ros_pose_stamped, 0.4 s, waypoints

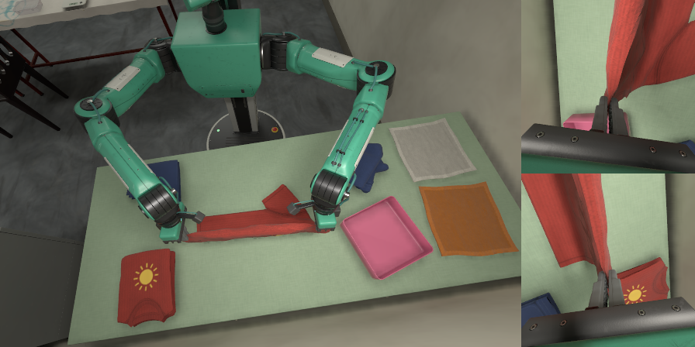R 780 -74 194, 26 2 -97, 96 8 26, 4. L 741 356 196, 26 2 -97, -96 -8 -26, 4. Base. Camera 892 224 947, -40 -7 -91, -3 100 -6
right_pose: {position: {x: 0.7804, y: -0.0740, z: 0.1943}, orientation: {x: 0.671, y: 0.730, z: 0.093, w: 0.089}}
right_gripper: {position: 0.0039}
left_pose: {position: {x: 0.7411, y: 0.3556, z: 0.1964}, orientation: {x: -0.728, y: 0.673, z: -0.090, w: 0.095}}
left_gripper: {position: 0.0040}
base: {forward: 0.0000, left: 0.0000, turn_left: 0.000}

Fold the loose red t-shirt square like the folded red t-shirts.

right_pose: {position: {x: 0.7472, y: -0.0755, z: 0.1914}, orientation: {x: 0.671, y: 0.730, z: 0.093, w: 0.089}}
right_gripper: {position: 0.0000}
left_pose: {position: {x: 0.7028, y: 0.3524, z: 0.1936}, orientation: {x: -0.730, y: 0.670, z: -0.091, w: 0.096}}
left_gripper: {position: 0.0039}
